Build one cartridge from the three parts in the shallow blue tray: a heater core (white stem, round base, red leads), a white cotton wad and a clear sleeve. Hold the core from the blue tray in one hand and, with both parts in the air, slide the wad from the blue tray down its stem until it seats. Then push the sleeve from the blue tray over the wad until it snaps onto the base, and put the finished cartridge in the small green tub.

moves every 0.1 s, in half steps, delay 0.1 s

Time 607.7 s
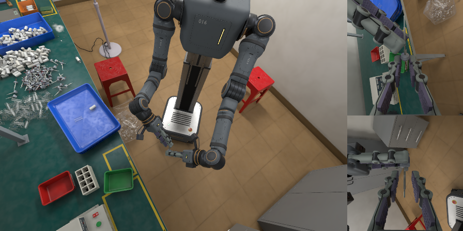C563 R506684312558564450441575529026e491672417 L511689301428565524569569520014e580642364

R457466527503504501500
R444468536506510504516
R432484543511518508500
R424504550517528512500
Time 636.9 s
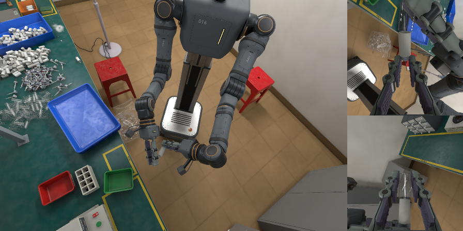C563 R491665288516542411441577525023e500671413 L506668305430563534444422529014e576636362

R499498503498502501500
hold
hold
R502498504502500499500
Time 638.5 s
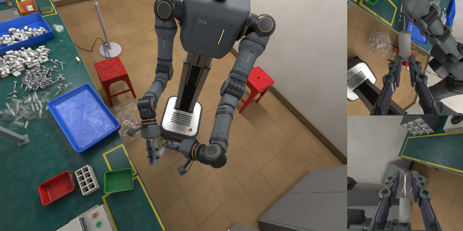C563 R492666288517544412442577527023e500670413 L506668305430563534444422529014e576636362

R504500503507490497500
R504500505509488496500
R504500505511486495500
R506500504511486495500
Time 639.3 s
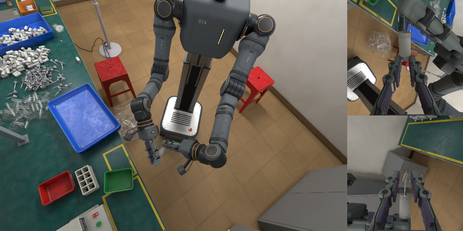C563 R493667288529551419442577527023e493668409 L506668305430563534444422529014e576636362

hold
hold
hold
R504498509498502501490
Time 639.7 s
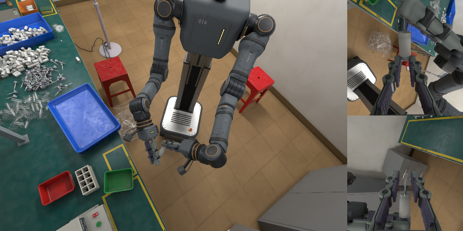C563 R493667289530551419442577527023e493668409 L506668305430563534444422529014e576636362

R508498516
R513498527
R516498532
R516498534
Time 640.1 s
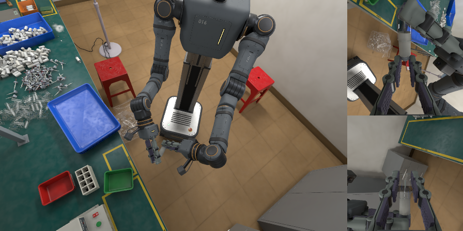C563 R494667291529550419442577527023e495669411 L506668305430563534444422529014e576636362

R516498530
R514498524
R512500521
R509500518 L503498501
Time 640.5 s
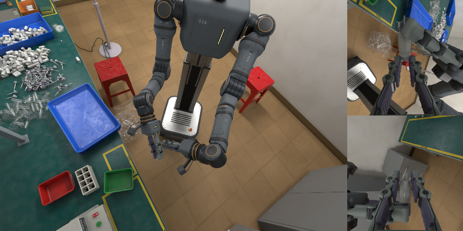C563 R496667295529550419442577527023e497671414 L506668305430563534444422529014e576636362

R508498516
R507498514 L499496498
R507498514 L498496496
R509498514 L497496493
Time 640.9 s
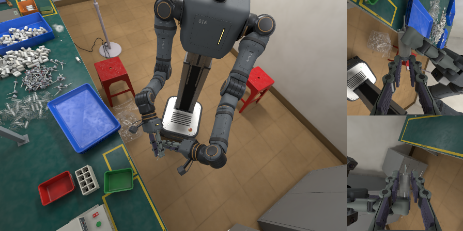C563 R497667297529550418441577527023e498672416 L506668305430563535445422529014e576635361

R510498517 L496496491
R511498519502496499500 L494496487
R512498521 L494494487
R513498523 L493494486
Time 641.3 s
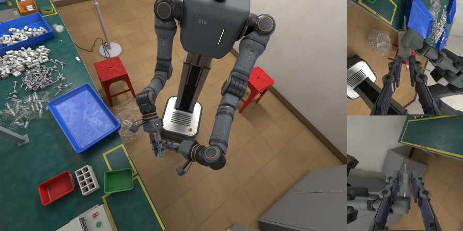C563 R497667297527550418441576526023e499672416 L505668305431563537445422529014e576631360

R514498524 L492494484
hold
L494494483
hold
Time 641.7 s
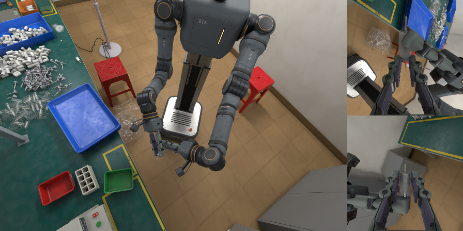C563 R497667297526549417440576526023e500672417 L505668305432562538445422529014e576629359

hold
hold
hold
R511498519 L495494489
R509496514 L497494493
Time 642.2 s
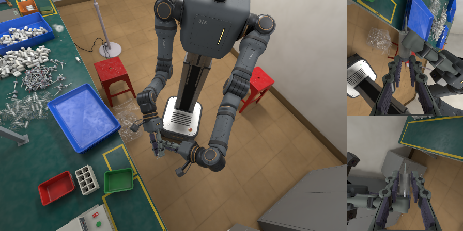C563 R497667297526549417440576526023e500672417 L505668305432563538445422530014e576628359

R507496510 L498494496
R504496505 L501494502
R502498504 L502496504
R501498502 L503496505
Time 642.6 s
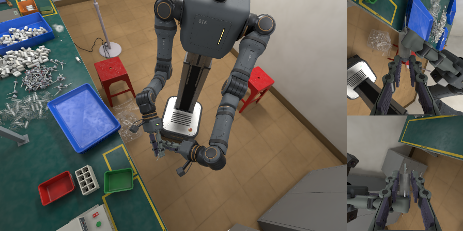C563 R497667297529550418441576526023e498672416 L505668304431563535444422529014e576633361

hold
R500498500 L503496507
hold
hold
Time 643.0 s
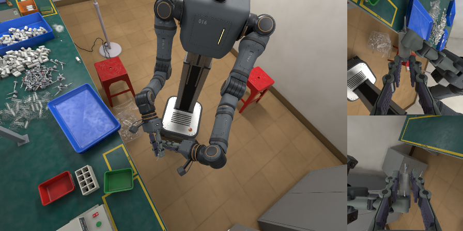C563 R497667297530550419441577526023e498672415 L505668305430563533444422529014e576635362

hold
hold
L503498505500502500528
hold
hold
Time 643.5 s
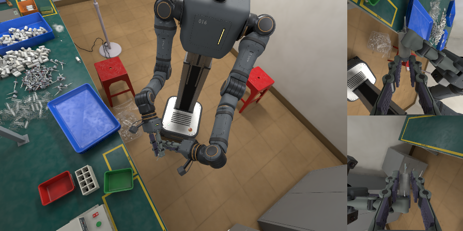C563 R497667297530551419441577526023e498672415 L505668305430563534444422529018e576635362

hold
hold
L503496505
R500496504 L504494505
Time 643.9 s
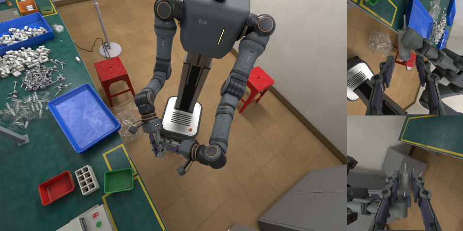C563 R497667296530551419441576526023e498672415 L506668305430563534444422529042e576635361

R487496510 L513486500
R472494516 L526476494
R454492515503504505500 L540462487
R443488510505508511500 L549454481
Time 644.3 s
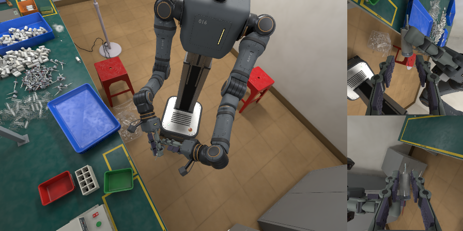C563 R494667298529551419441576527023e494672416 L508665304430563534444422529042e577635361

R433484494510514522500 L551454482
R425484478516518530500 L547458482
R424482465520520537500 L535470490
R421482460522522541500 L520482495
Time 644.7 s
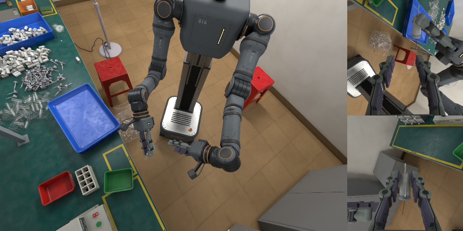C563 R483665296516559421434566536023e490669411 L515659300430563534444422529042e581633358

R421480460522522542500
R421480460522522542500
R422480462522520542500
R424480461523518544500
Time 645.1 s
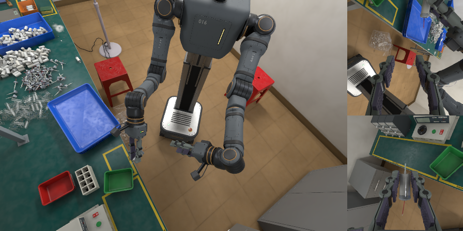C563 R470662289494569428427546551023e490661400 L516658300430563534444422529042e581632358

R424478461522516545500
R426478460522516545500
R425478463522514545500
R425478463522514547500
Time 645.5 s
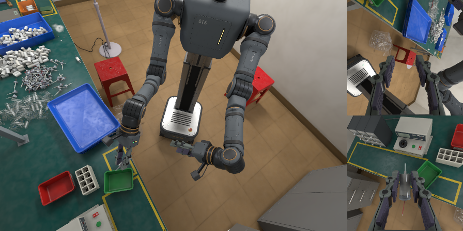C563 R458660282472573438424522561023e490652391 L516658300430563534444422529042e581632358

R426478462522512547500
R429478463522510547500
R435480467521508543500
R445482473518506538500
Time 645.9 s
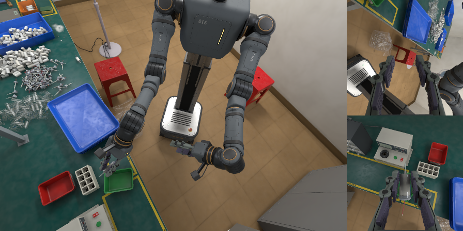C563 R447657276451571450426496567023e489639382 L516658300430563534444422529042e581632358

R463486482510504526500
hold
R496494500501500506500
hold
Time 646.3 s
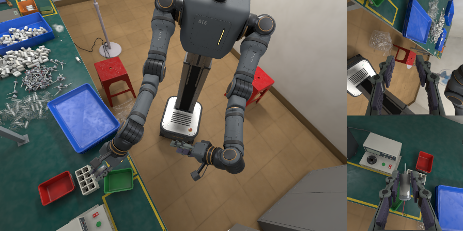C563 R442656273442567454428484568023e489632379 L516658300430563534444422529042e581632358

R502496504
hold
hold
hold
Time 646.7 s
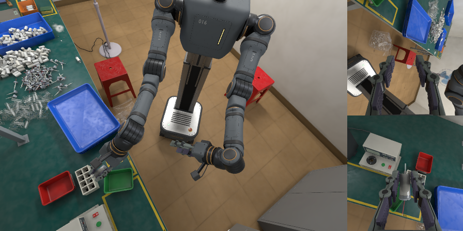C563 R442656273442567454428484567023e489632379 L516658300430563534444422529042e581632358

hold
R503500505 L503502505
R503508505e498502496 L503508505e500504496
R503520505e498514496 L503520505e500516496
R502532504e498526496 L503532505e500528496
R502542504e498536496 L502542504e500536496
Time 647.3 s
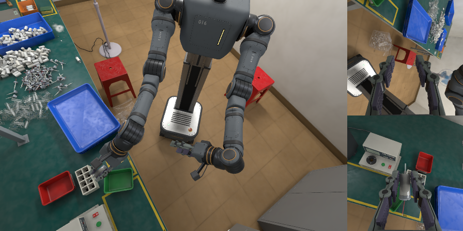C563 R442658273442567454428484567023e489635379 L516660300430563534444422529042e581635358

R500552504e498544496 L502552504e500544496
R500562504e499550498 L502562504e501550497
R500568504e499554498 L503568505e501554497
R502568504e499554498 L503568505e501554497
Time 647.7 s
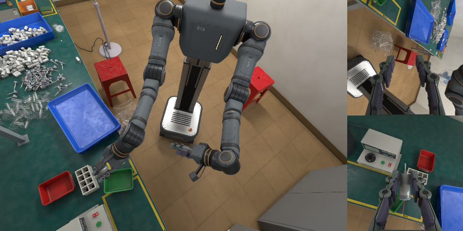C563 R442666273442567454428484567023e489643379 L516669300430563534444422529042e581644358

R503562505e499554498 L503564505e501554497
R503558505e498552496 L502558504e500550496
R503556505e498550496 L501556506e500550496
R502554504e498548496 L501554506e500548496
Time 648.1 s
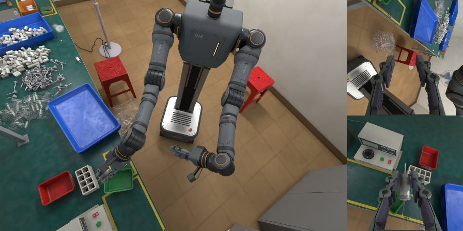C563 R442676273442567454428484567023e489653380 L516679300430563534444422529042e581653358

R502554504e498548496 L501556506e500550496
R502556504e498550496 L502558504e500550496
R502560504e498552496 L502560504e500552496
R500558504e498552496 L502558504e500552496
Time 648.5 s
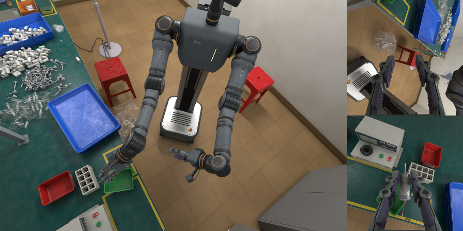C563 R442685273442567454428484567023e489662379 L516688300430563534444422529042e581662358

R500560504e498552496 L502558504e501552497
R500556504e498552496 L503556505e500552496
R503558505e498552496 L503558505e501552497
R503556505e498550496 L503556505e501550497
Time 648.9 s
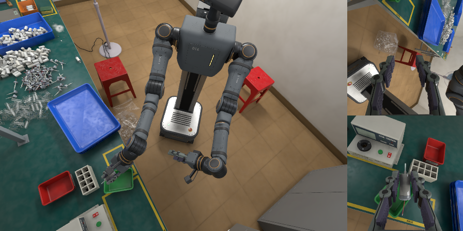C563 R442695273442567454428484567023e489671379 L516697300430563534444422529042e581672358

R502554504e498548496 L502554504e500548496
R502554504e498550496 L502556504e500550496
R502556504e498552496 L502556504e500552496
R500560504e498554496 L502560504e501554497
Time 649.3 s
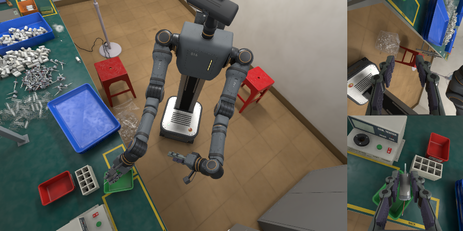C563 R442704273442567454428484567023e489680379 L516706300430563534444422529042e581680358

R500558504e498554496 L502560504e501554497
R500560504e498554496 L502560504e501554497
R502558504e498554496 L502560504e501554497
R502560504e498554496 L502560504e501554497
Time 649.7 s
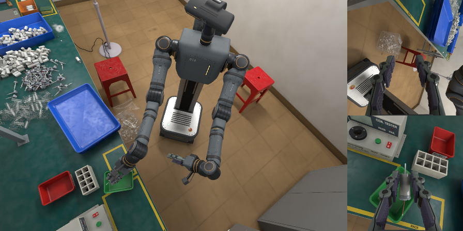C563 R442713273442567454428484567023e489690379 L516716300430563534444422529042e581690358

R502560504e499554498 L502560504e501554497
R502558504e499554498 L502558504e499554498
R502556504e498554496 L502556504e499554498
R502550504e498552496 L503550505e498554496
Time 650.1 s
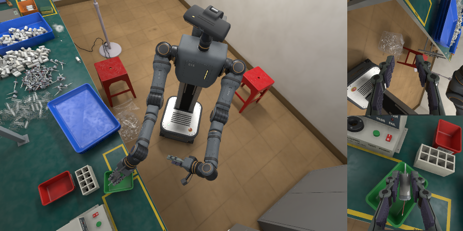C563 R442723273442567454428484567023e489699379 L516726300430563534444422529042e581699358

R502542504e498546496 L502542504e498548496
R502530504e498532496 L500532504e498534496
R502518504 L500520504
hold
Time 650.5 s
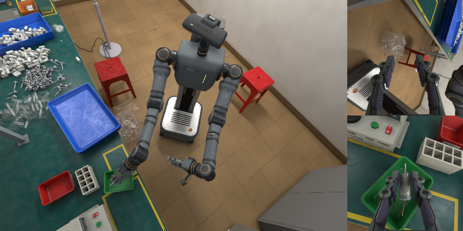C563 R442730273442567454428484567023e489706379 L516732300430563534444422529042e581707358

hold
hold
hold
R500500504
R503508505 L502498504
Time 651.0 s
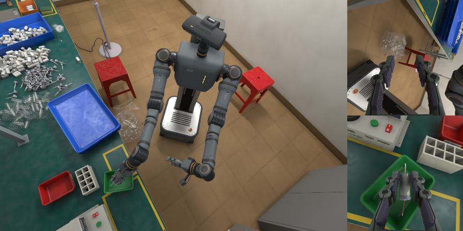C563 R442730273442567454428484567023e489707379 L516733300430563534444422529042e581707358

R505524506
R507544505498498501500
R506562504
R506572504
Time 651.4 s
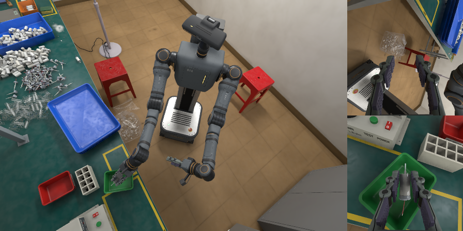C563 R442734274442567453428484567023e489709380 L516733300430563534444422529042e581707358

R504570503
R502558504
R502540504
R502524504
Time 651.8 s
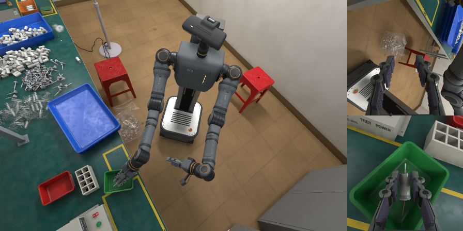C563 R443745273442567453427484567023e489711381 L516733300430563534444422529042e581707358

R502512504
hold
hold
hold
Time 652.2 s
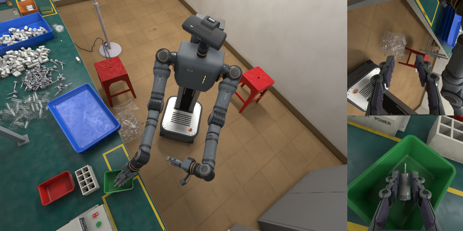C563 R443747273442567453427484567023e489711381 L516733300430563534444422529042e581707358

R500500504500500500510
hold
hold
hold
